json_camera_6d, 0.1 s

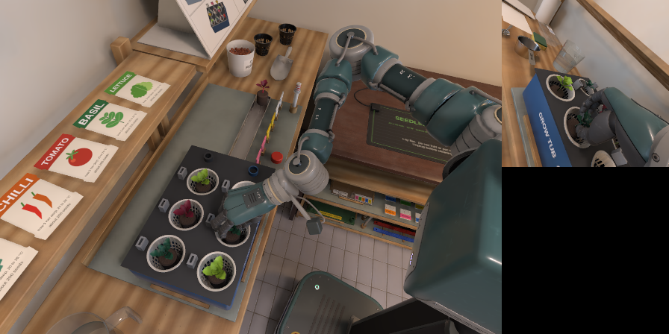R -45 142 651, -36 56 75, -87 9 -48, 24, tips 15 29 124, 24 68 126, 6 67 125, -9 40 66, -21 39 60. Base. Camera 731, 5 -59 -81
{"arm": {"position": [-0.045, 0.142, 0.651], "rotation": [0.334, 0.823, -0.460, -0.873, 0.085, -0.480], "gripper": 0.024, "thumb": [0.015, 0.029, 0.124], "index": [0.024, 0.068, 0.126], "middle": [0.006, 0.067, 0.125], "ring": [-0.009, 0.040, 0.066], "little": [-0.021, 0.039, 0.060]}, "base": [0.000, 0.000, 0.000]}

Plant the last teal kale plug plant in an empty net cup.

{"arm": {"position": [-0.045, 0.142, 0.651], "rotation": [0.334, 0.823, -0.460, -0.873, 0.085, -0.481], "gripper": 0.020, "thumb": [0.015, 0.032, 0.123], "index": [0.024, 0.065, 0.125], "middle": [0.006, 0.065, 0.125], "ring": [-0.010, 0.040, 0.066], "little": [-0.020, 0.039, 0.060]}, "base": [0.000, 0.000, 0.000]}
